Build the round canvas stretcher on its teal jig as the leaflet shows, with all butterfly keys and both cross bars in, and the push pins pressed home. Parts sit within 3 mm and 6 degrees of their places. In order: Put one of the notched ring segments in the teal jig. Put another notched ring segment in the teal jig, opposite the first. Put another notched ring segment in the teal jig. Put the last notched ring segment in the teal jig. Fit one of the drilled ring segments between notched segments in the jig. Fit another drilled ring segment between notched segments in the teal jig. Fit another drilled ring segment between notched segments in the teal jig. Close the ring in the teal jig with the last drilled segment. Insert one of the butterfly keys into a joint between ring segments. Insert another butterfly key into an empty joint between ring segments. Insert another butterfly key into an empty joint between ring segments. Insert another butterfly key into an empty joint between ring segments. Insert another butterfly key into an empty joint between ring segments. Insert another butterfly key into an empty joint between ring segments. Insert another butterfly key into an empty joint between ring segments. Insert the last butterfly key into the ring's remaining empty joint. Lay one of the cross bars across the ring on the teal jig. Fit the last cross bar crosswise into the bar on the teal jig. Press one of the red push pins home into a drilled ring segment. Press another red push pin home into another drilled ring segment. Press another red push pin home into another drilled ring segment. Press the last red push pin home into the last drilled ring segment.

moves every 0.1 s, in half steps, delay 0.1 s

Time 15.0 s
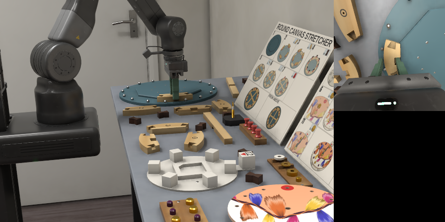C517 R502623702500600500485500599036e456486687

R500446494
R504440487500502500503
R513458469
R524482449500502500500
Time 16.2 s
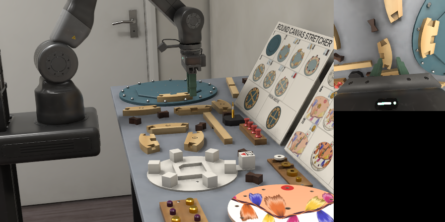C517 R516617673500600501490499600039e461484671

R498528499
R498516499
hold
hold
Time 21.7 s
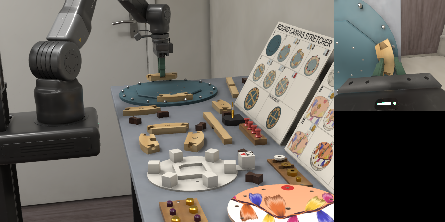C517 R491621774500600500485500599028e446500720

hold
hold
hold
R499496496
hold
R499498498
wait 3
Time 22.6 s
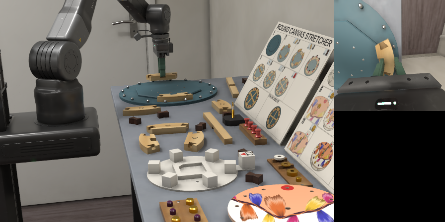C517 R491621774500600500485500599028e446500720

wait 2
R499502498
R501506498
R501508498
R499506498
R499508498
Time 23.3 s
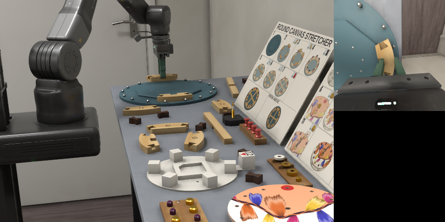C517 R491622774500600500485500599028e447501721

R499508498
R499508498
R499506498
hold
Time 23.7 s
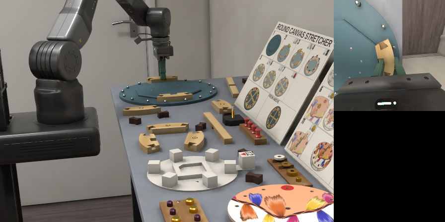C517 R491624773500600500485500599028e447502722

hold
R499500498500500500510
R499500498500500500508
hold
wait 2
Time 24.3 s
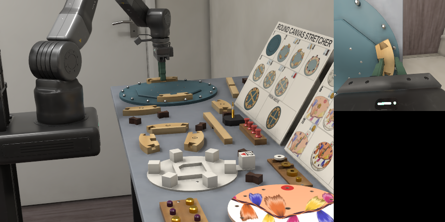C517 R491625773500600500485500599036e447502722

hold
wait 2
R498480499
R501460498
R504442495500498500500
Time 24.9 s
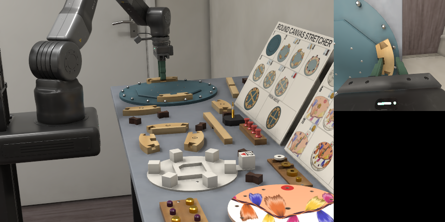C517 R491622774500600500485500599036e447501721

R511438491500494500534
R530458482501486498500
R550484471501476496500
R567498464499470498500
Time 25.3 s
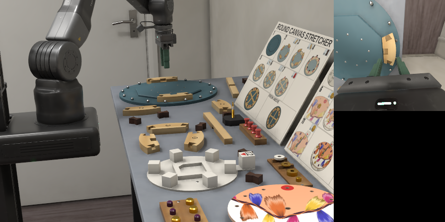C517 R496612771501600501477500597052e446497715

R577500458501466498500
R580500455501464496500
R578496454501464496500
R578496456501464496500
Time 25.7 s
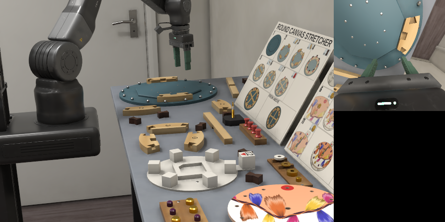C517 R513612762502600502452500588070e454498712

R578498456501464496500
R578500456503464497500
R578500456503464497500
R578498456503464497500
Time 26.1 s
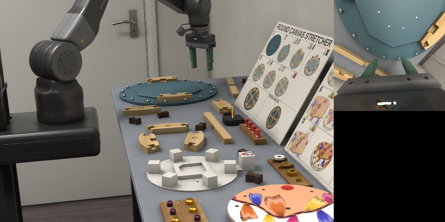C517 R531612752504600504430499571070e464500708

R577498458501464496500
R580496457501466496500
R580496457502466499500
R580498457502464499500
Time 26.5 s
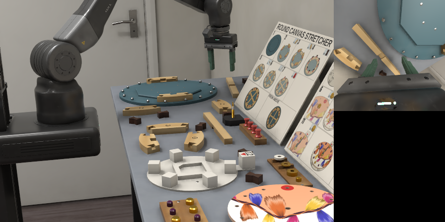C517 R551612742503600507411500546070e477506703

R578500456503464497500
R578498456503464497500
R580498457502464499500
R577498458502466499500
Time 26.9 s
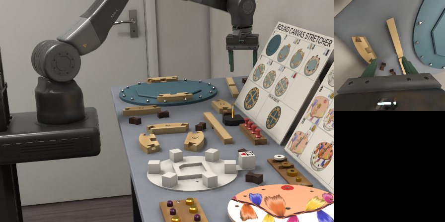C517 R566612734502599510403500523070e485512700

R572500463504468499500
R555510470502476499500
R537524480501484498500
R519532491
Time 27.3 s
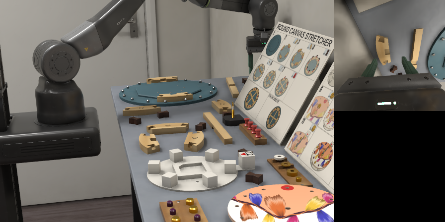C517 R582615726500599512400500501070e497524696

R507536496500498500500
R502528499
R501516498
R498506499
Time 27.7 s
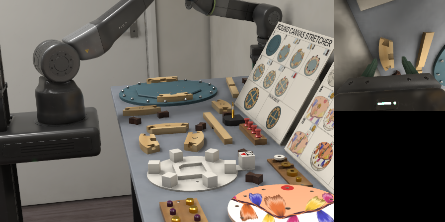C517 R583621726500599512400500500070e499528696

hold
hold
R499498498
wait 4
R498506499
R500514500
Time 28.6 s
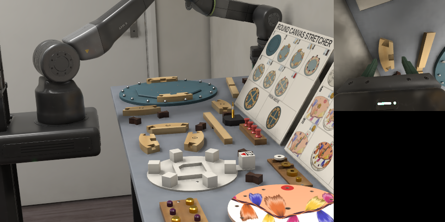C517 R583622726500599512400500500070e500529697

R500520500
R499518498
R499514498
R499508498
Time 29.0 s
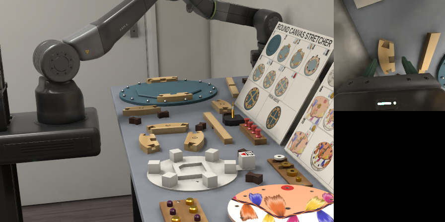C517 R583626726500599512400500500070e500531697

hold
hold
R498498499500500500460
R498498499500500500460
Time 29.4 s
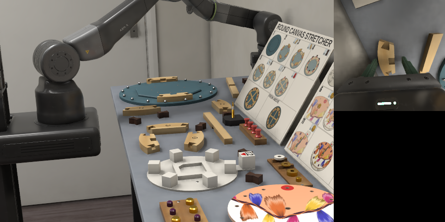C517 R583627726500599512400500500070e501531697

R498498499500500500460
R499498498500500500460
R499498498500500500464
hold
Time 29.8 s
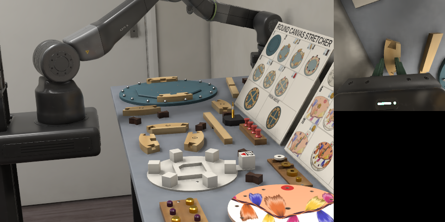C517 R583627726500599512400500500030e501532697

hold
hold
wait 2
R494482498
R488460499
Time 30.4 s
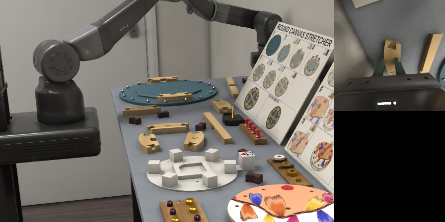C517 R583627726500599512400500500028e500531697

R469436499
R448424499498498499500
R434436505498496499500
R426458511498496501500
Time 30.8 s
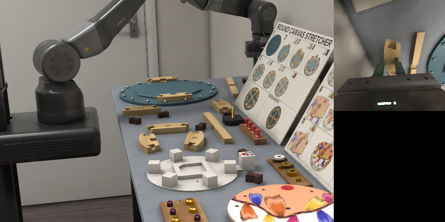C517 R575613727501599511400501499028e491516696

R415480519498494501500
R405492526498492499500
R404498530500492500500
R407498531501492502500
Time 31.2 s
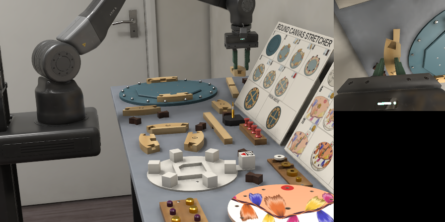C517 R559609731500600510400501495028e482507697

R412498530501492502500
R414498529500492500500
R421498529500492500500
R432502526502494501500
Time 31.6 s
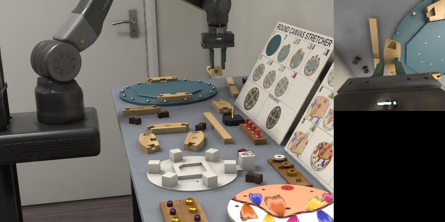C517 R537609739499600510401501488028e468497699

R456514520502496501500
R480528513502496501500
R501540504
R515542500502500501500
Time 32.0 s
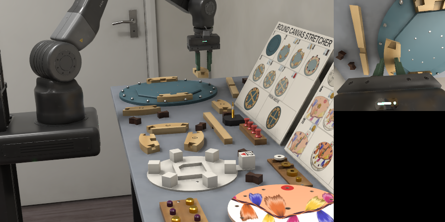C517 R529613743499599511401500485028e466497701

R517530499
R511518497
hold
hold
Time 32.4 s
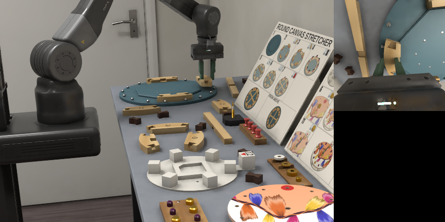C517 R532621743498599511401500485028e470502704

hold
hold
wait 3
R499502498
R499506498
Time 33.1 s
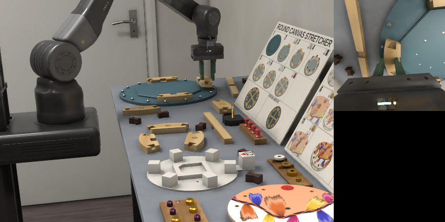C517 R532621743498599511401500485028e470502704

R499506498
R499506498
R499508498
R499508498
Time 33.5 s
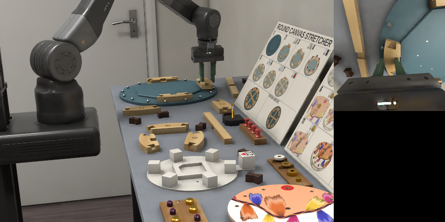C517 R532623743498599511401500485028e471503704

R499508498
R498508499
hold
hold
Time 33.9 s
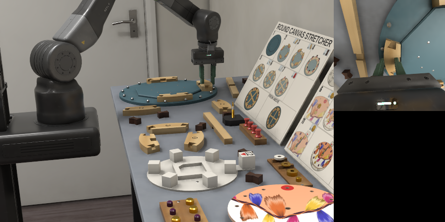C517 R532624743498599511401500485028e472504705

R499500498500500500510
R499500498500500500508
hold
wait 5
R499480498
